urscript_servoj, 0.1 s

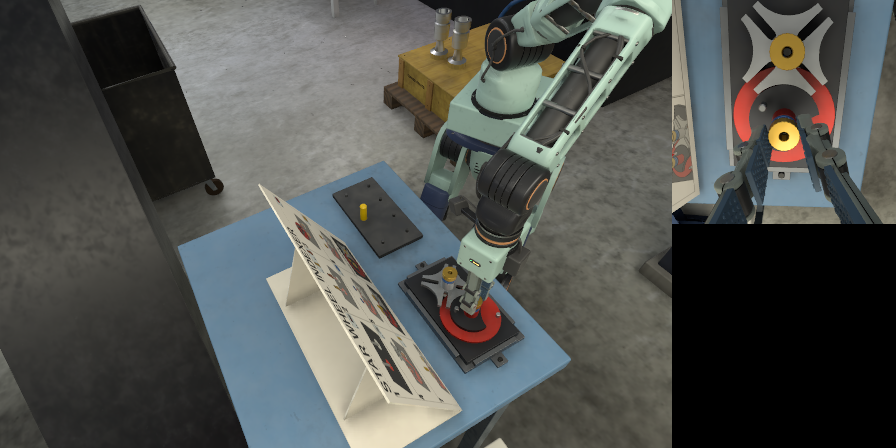R joints -53 45 -48 97 39 56 88, 519 167 975, 0 0 -100, -99 15 0, 27. Torso joints 412. Base. Camera 961 246 1655, -49 -43 -76, -59 80 -7
servoj([-0.9219, 0.7811, -0.8454, 1.6976, 0.6877, 0.9837, 1.5392])
rq_move(205)
set_torso([0.412])
set_base([0.000, 0.000, 0.0000])

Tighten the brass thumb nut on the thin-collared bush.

servoj([-0.9793, 0.8426, -0.9478, 1.6899, 0.7814, 1.0398, 1.9952])
rq_move(255)
